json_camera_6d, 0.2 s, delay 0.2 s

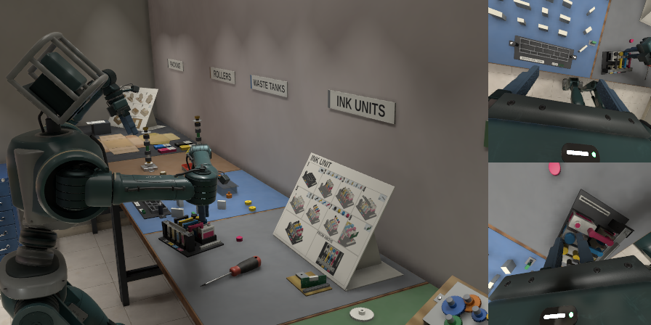R -131 174 1722, 4 96 27, -22 27 -94, 27. L -411 -115 1923, 40 89 23, 37 8 -93, 110. Base. Camera 703, -4 -96 -27
{"right": {"position": [-0.131, 0.174, 1.722], "rotation": [0.975, 0.022, -0.219, -0.217, 0.272, -0.938], "gripper": 0.027}, "left": {"position": [-0.411, -0.115, 1.923], "rotation": [0.841, -0.453, 0.295, 0.367, 0.076, -0.927], "gripper": 0.110}, "base": [0.000, 0.000, 0.000]}

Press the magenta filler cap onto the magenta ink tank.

{"right": {"position": [-0.065, 0.184, 1.710], "rotation": [0.966, 0.033, -0.258, -0.257, 0.269, -0.928], "gripper": 0.027}, "left": {"position": [-0.410, -0.115, 1.924], "rotation": [0.841, -0.453, 0.295, 0.367, 0.076, -0.927], "gripper": 0.110}, "base": [0.000, 0.000, 0.000]}
